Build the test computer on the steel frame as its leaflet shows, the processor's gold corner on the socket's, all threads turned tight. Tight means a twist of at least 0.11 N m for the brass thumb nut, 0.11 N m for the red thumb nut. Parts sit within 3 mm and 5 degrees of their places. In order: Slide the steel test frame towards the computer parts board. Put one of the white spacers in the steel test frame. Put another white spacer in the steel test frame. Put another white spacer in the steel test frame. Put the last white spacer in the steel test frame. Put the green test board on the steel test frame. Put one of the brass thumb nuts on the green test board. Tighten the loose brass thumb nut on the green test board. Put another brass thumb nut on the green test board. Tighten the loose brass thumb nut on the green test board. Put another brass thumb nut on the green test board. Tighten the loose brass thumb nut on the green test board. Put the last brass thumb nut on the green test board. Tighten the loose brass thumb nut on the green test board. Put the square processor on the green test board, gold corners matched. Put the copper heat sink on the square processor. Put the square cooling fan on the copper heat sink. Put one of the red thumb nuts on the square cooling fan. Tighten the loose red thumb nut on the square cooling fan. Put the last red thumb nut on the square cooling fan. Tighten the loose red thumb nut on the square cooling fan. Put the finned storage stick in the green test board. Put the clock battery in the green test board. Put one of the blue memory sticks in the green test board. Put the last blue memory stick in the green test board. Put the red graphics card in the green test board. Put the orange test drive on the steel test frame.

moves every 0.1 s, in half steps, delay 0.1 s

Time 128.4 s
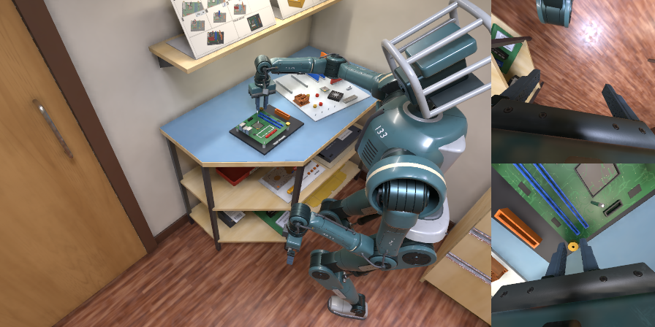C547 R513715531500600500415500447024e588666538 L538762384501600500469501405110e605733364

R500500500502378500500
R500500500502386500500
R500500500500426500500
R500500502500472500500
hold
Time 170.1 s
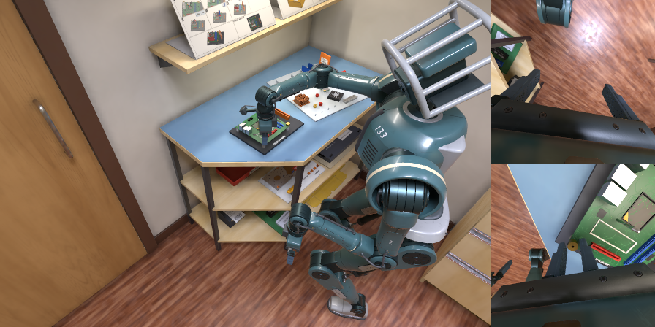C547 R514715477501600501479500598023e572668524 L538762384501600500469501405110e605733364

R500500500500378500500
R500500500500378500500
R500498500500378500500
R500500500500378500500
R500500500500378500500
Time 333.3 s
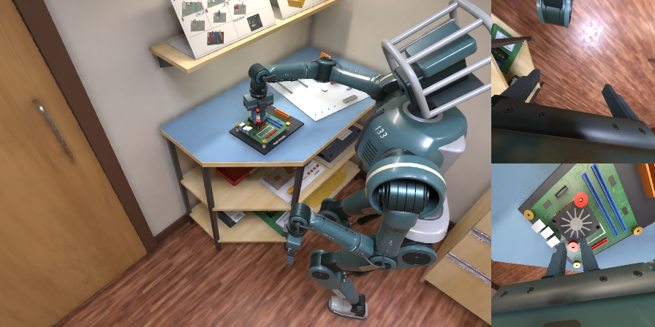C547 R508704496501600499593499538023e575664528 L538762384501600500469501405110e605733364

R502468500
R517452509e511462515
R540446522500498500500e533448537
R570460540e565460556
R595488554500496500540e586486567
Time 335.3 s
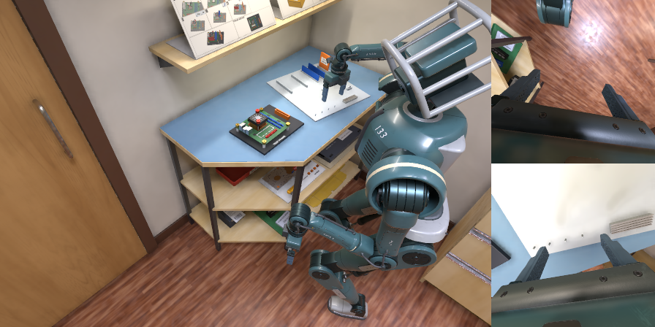C547 R599711548500600499586500551092e673651538 L538762384501600500469501405110e605733364

R591524552500496500500
R572522542500496500500
R553522529
R530516517
R513508509
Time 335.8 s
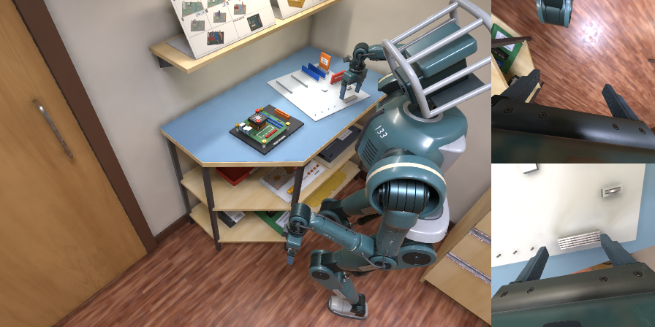C547 R621717560501600499584500554092e687647526 L538762384501600500469501405110e605733364

hold
hold
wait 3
R498498498
hold
hold
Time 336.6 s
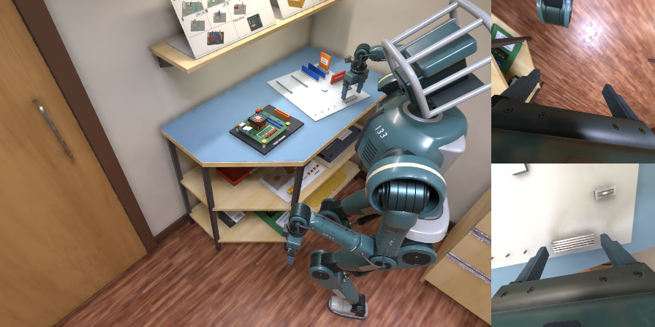C547 R622718561501600500584500554092e687647526 L538762384501600500469501405110e605733364

hold
R502514500e502510500
R502526498
R502526498
R500518500
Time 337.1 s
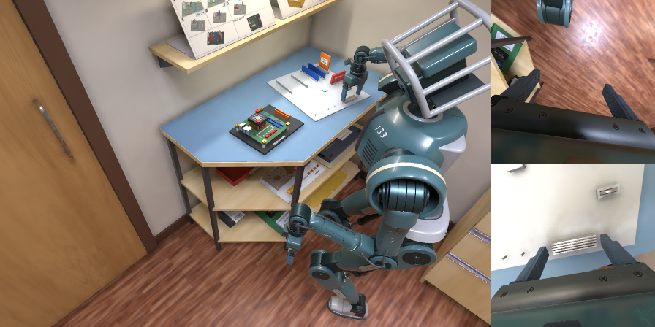C547 R622722560501600500584500554092e687648527 L538762384501600500469501405110e605733364

R500510500
hold
hold
R500500500500500500479
hold
hold
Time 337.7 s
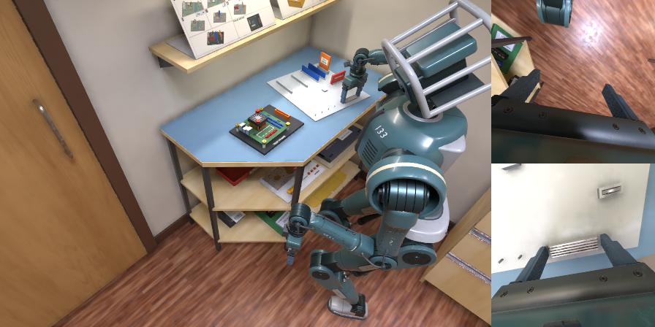C547 R622723560501600500584500554086e686648527 L538762384501600500469501405110e605733364

hold
hold
hold
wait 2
R498482498
R493462495
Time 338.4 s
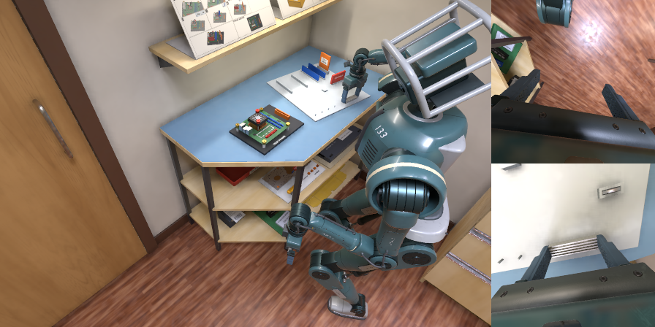C547 R622722560501600500584500554079e687648527 L538762384501600500469500405110e605733364

R476448484
R457448474500498500500
R430458456500496500500
R409474444500494500500e450516549
R396490437500492500500e429522561
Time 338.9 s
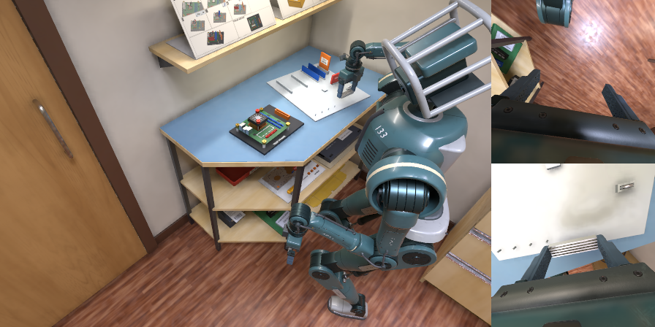C547 R611711553501600500583499555079e684648530 L538762384501600500469500405110e605733364

R392498435500492500500
R392500433498492500500
R392500433498494502500
R392500433500494502500
R392500433500492500500
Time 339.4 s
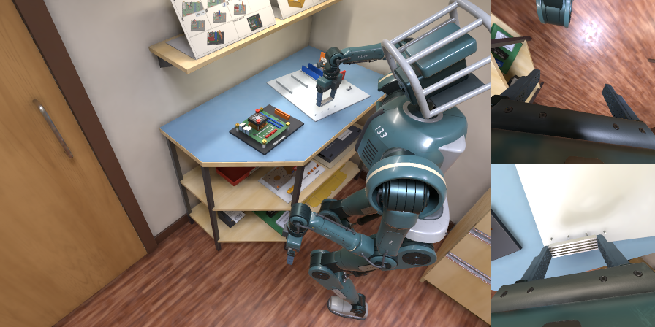C547 R580710534500600500579500561079e654655548 L538762384501600500469500405110e605733364

R392500433500492500500
R392502433500492500500
R392500433500492502500e366518502
R392500433500492502500
R394500433500492502500
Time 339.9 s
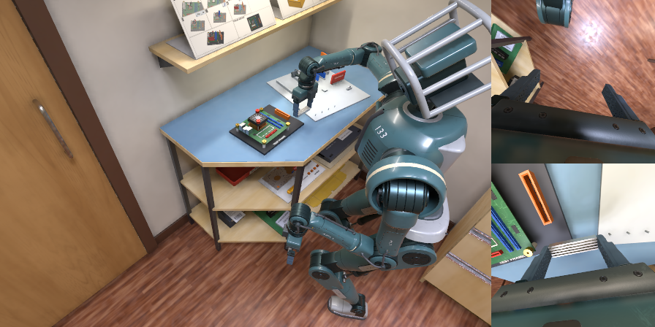C547 R552710517501600500575499567079e619661551 L538762384501600500469500405110e605733364

R392500433498492500500
R394500435500494500500
R396500437500494502500
R408502442500494502500
R421504451500494502500
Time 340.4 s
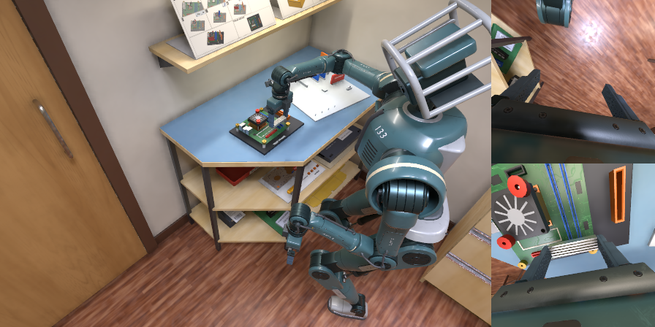C547 R526711501501600500571499571079e589663540 L538762384501600500469500405110e605733364

R441510465
R458512476
R479508488500498500500
hold
hold
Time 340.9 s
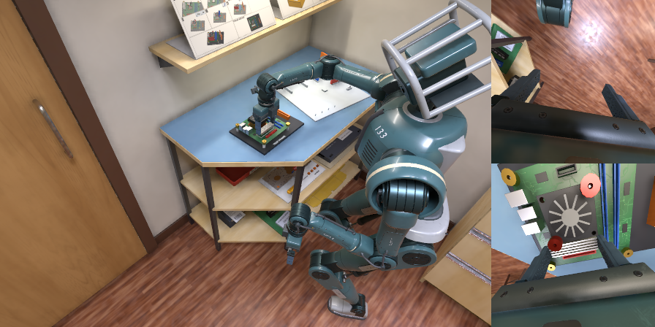C547 R516713495501600500569499573079e580664533 L538762384501600500469501405110e605733364

hold
R500500500
hold
R500502500
R498506502498502500500
R498512502
R500518500
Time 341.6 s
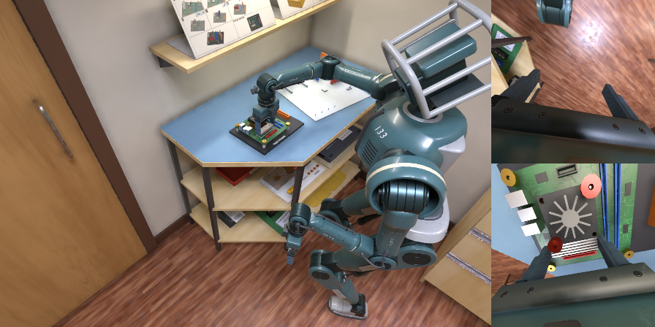C547 R516714495501600500569500572079e581664533 L538762384501600500469501405110e605733364

R500520500
R500520500
R500522500
R500528500
R500530500
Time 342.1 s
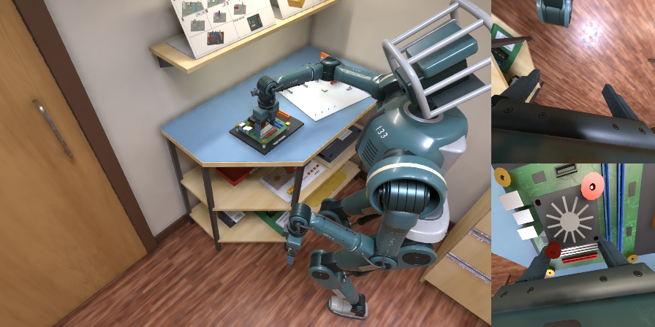C547 R516716495500600500569500572079e581665533 L538762384500600500469501405110e605733364

R500526500
R500514500
R500500500
R500498500
R500496498
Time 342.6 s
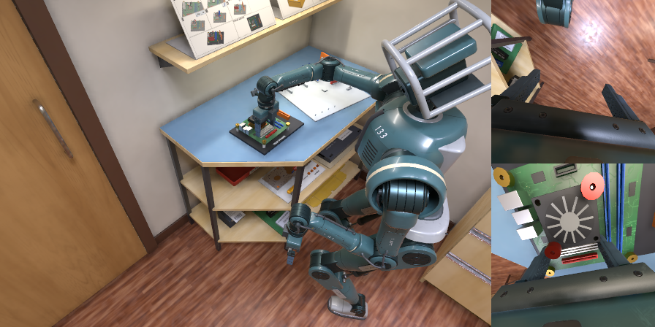C547 R516716495501600500569500572079e581666533 L538762384501600500469501405110e605733364

hold
hold
R500496498500500500510
R500496498500500500508
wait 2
R502492502
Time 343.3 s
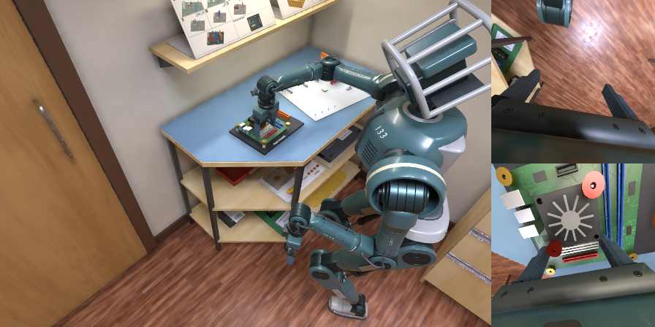C547 R516715495500600500569500572087e581665533 L538762384501600500469501405110e605733364

R502472502
R513454507500502500500
R530442519500508500500
R558450537500520500500
R585470553500536500500e581480555
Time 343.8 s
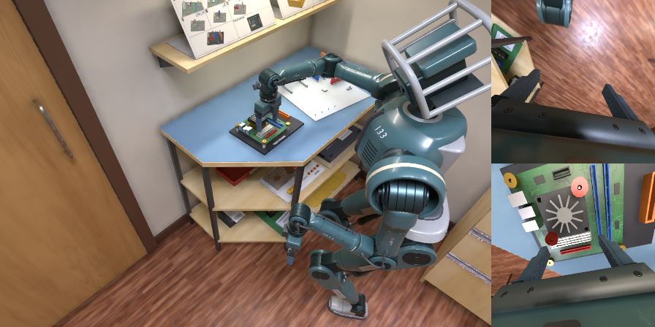C547 R519707497500600500571500570087e583662535 L538762384501600500469501405110e605733364

R604492563500546498460e604492559
R611504568498548498460e617502554
R613512568500550498460e629502547
R613514568500550500460
R613514570500550498460
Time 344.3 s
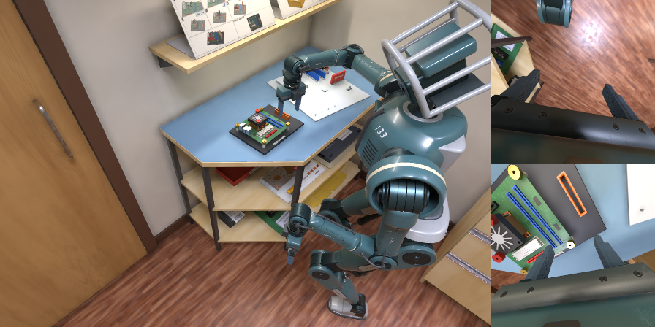C547 R547705514500600500594500535061e617660550 L538762384501600500469501405110e605733364

R609512571500550498461
R607512573500550498500
R605512577500550500500
R604514581500548500500
R600512583500548498500
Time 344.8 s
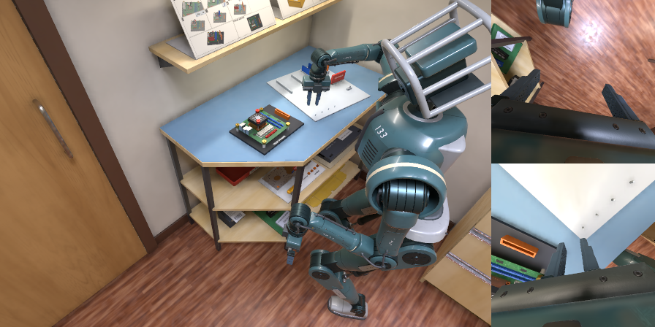C547 R575708533500600499600500490018e652655548 L538762384501600500469501405110e605733364

R596512586500548498500e599480461
R594512590500550498500e587484458
R593512592500550500500e576486457
R593512592502550500500e561486460
R593512594502548500500
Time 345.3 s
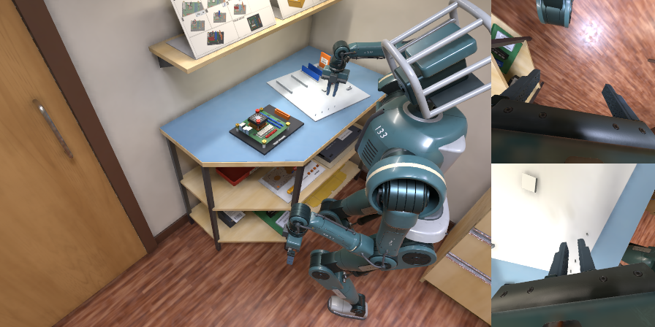C547 R600711556500600499586500448018e674650538 L538762384501600500469501405110e605733364

R589512592500548500500
R582512585500544498500
R573512576500540498500
R558514559502530500500e511504491
R544516544502520500500
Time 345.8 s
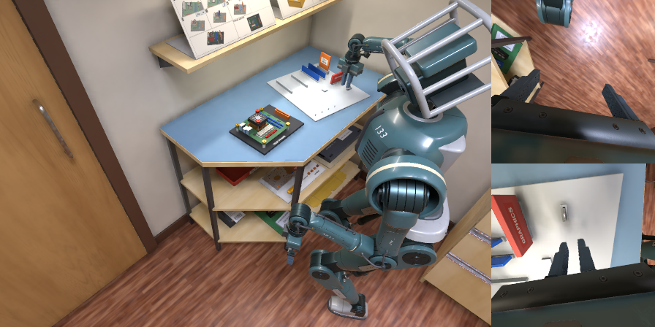C547 R621714578500600499559499419018e680648533 L538762384501600500469501405110e605733364

R526514526
R511506511500504500500
R500502502
hold
hold
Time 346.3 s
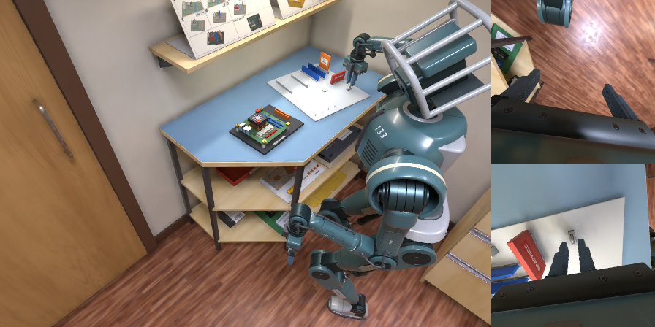C547 R626716583500600499553500415018e681649533 L538762384501600500469501405110e605733364

R498512500500498498500
R498522500
R498524500
R500518500
R500510500
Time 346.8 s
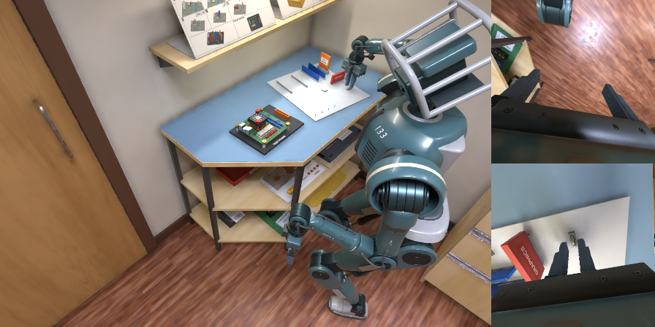C547 R625720583501600499554499416018e679649534 L538762384501600500469501405110e605733364

hold
hold
R502500500502500500482
hold
hold
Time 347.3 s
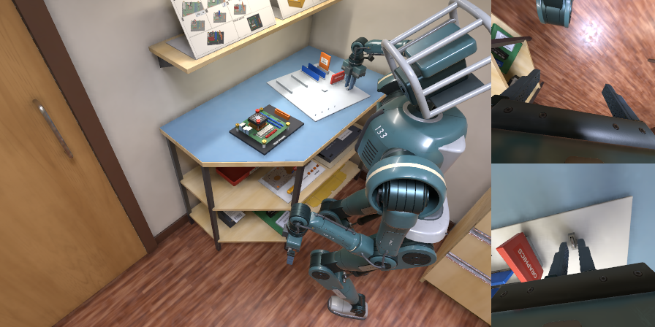C547 R626721583501600500554500416010e680649533 L538762384501600500469501405110e605733364

hold
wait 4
R500500502
hold
hold
R500480502500500500500
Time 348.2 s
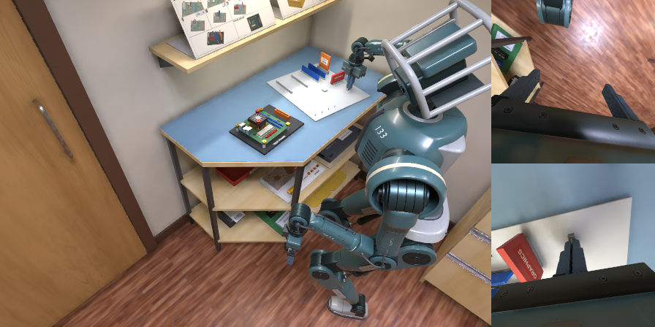C547 R626721583501600500554499416002e680649533 L538762384501600500469501405110e605733364

R496458500
R475440492
R450438480500498500500e487504511
R417452471498496500500e466510527
R392470464498494500500e445516541
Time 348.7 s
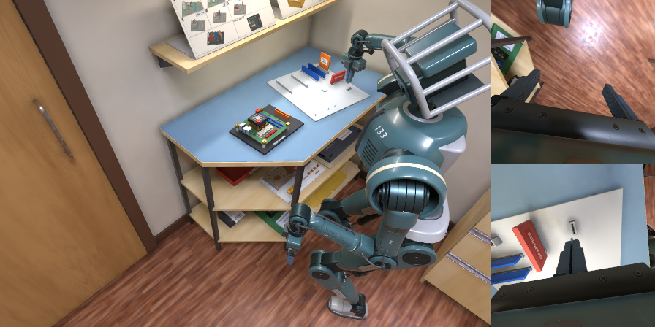C547 R621710581501600500554500416002e679648534 L538762384501600500469501405110e605733364

R376488457498494500500
R371498455498494502500
R373502455498494502500
R371502455498492502500
R371502455500492502500
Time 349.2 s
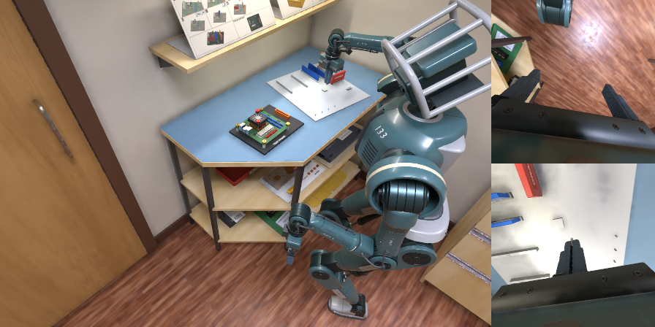C547 R587707569500600499559499419002e656654547 L538762384501600500469500405110e605733364

R371502455500494502500
R371502455500494502500
R371502455498494502500e382518511
R373502453498494502500e382510501
R375500453500494502500
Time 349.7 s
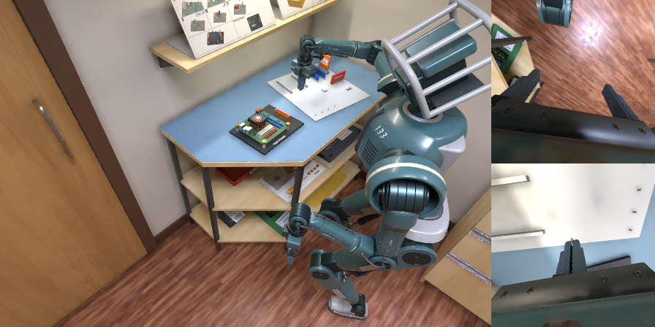C547 R554707558499600497564499423002e626659551 L538762384501600500469500405110e605733364

R379502445500492502500
R380500439500492502500
R387500428500494502500
R394502419500494502500
R401502408498494504500
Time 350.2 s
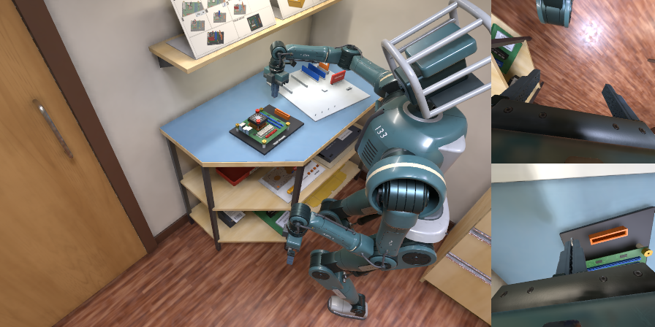C547 R523708542499600497568499427002e596661544 L538762384501600500469500405110e605733364

R411502404498492502500
R427502408500494502500
R440504419500496502500
R456510438
R470512457498498500500
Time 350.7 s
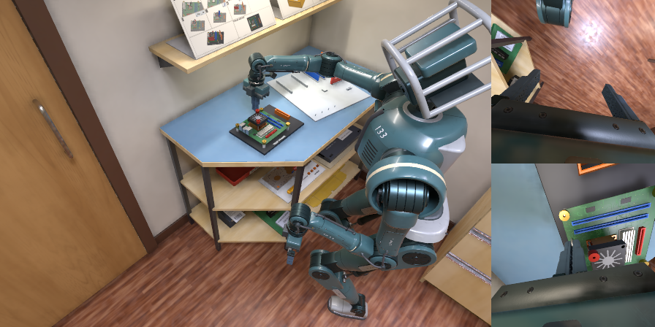C547 R504708521497600497572500430002e580662533 L538762384501600500469500405110e605733364

R484510479500498500500
hold
R500500500
hold
hold
hold
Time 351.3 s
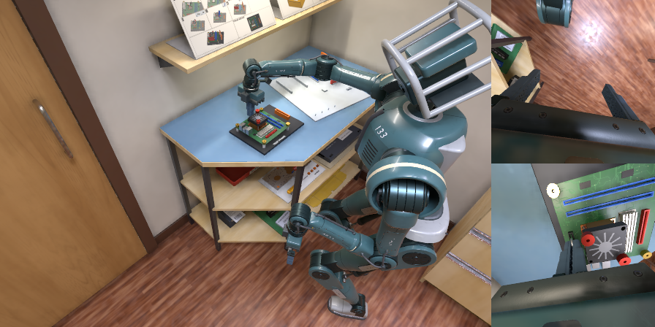C547 R500710515497600496572500431002e576662529 L538762384501600500469501405110e605733364

R500502502
R498506502498500502500
R498514502
R500518500500500500500
R502520500
R502522500
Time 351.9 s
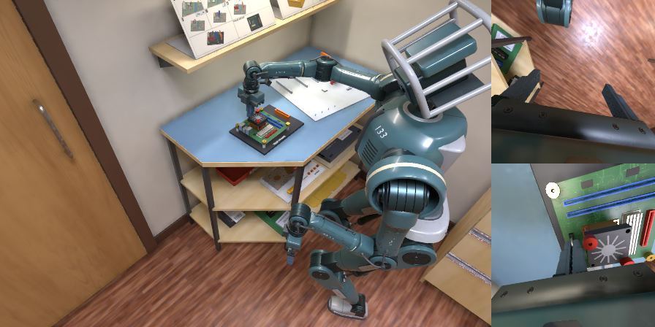C547 R500713515496600496572500431002e576664529 L538762384501600500469501405110e605733364

R502526502
R502532502
hold
R502520502
R502510502
R502500502
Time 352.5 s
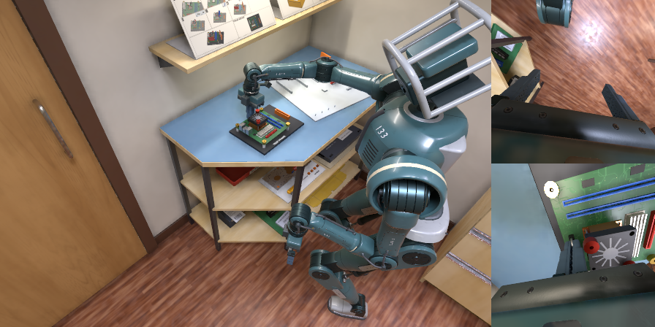C547 R500714515496600496572500431002e576664529 L538762384500600500469501405110e605733364

R502496502
hold
hold
R500500500500500500500
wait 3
R502500500500500500510
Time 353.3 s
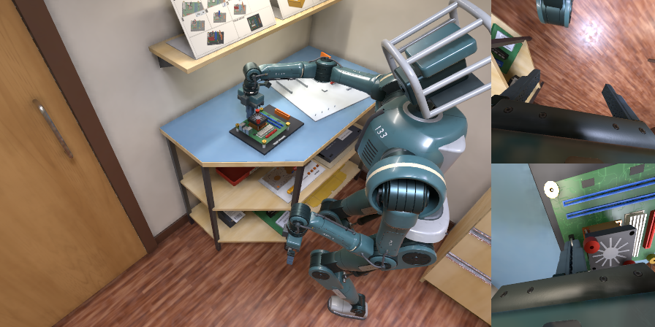C547 R500714515496600496572500431002e576664529 L538762384501600500469501405110e605733364

R502500500500500500508
R500500500
hold
R500492500
R502472502
R507452509500498500500
